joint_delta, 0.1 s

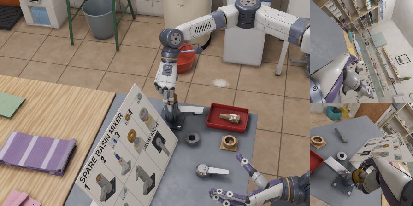R joints 89 51 -88 75 117 -66 -55, 623 -259 132, 2 -1 -100, 30 96 0, 39, tips 15 21 124, 24 74 125, 6 75 125, -10 40 63, -21 39 57. L joints 16 16 10 143 22 -68 109, 520 233 337, 72 -67 15, -69 -70 18, 96, tips 15 12 123, 21 -106 124, 4 -106 125, -13 -107 122, -28 -104 102. Torso joints 648. Camera 685 781 1218, 0 -68 -73, -99 8 -7

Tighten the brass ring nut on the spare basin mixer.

R543553436622369641824485t504542483i498477494m499477492r500500497l501501498 L503501500499500498501500 T499
